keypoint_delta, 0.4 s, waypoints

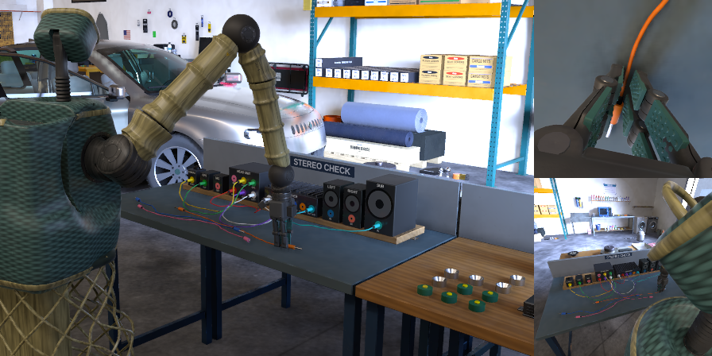R 61 692 2084, 4 100 -3, 56 1 83, 12. Camera 711, 0 22 98, 100 -1 0

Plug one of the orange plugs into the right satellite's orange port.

R505494502506501510492501491
